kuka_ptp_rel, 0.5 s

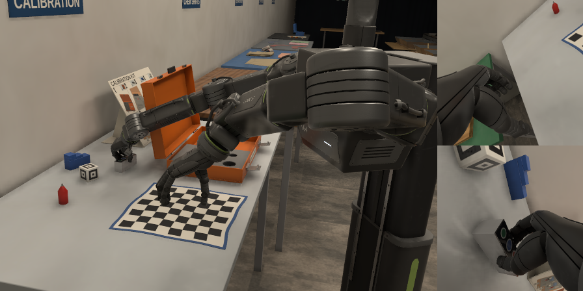R joints 54 57 -73 47 33 -50 42, 523 -653 834, -29 -41 -87, 82 -57 0, 25, tips 13 22 104, 17 59 105, 3 60 105, -11 56 102, -23 56 92. L joints 113 41 -119 133 54 -59 85, 439 78 1021, 0 0 -100, -94 34 0, 60, tips 13 -3 105, 18 -76 106, 3 -76 105, -10 -77 102, -23 -77 91. Torso joints 759. Base. Camera 585 845 1402, -25 -91 -32, -97 25 4

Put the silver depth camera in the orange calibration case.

R: PTP_REL {A1 6.42, A2 4.46, A3 1.33, A4 14.79, A5 0.05, A6 -13.75, A7 -0.94}
R: GRIP(10.0)
L: PTP_REL {A1 0.03, A2 0.16, A3 -0.04, A4 0.13, A5 -0.07, A6 0.01, A7 0.00}
L: GRIP(60.5)
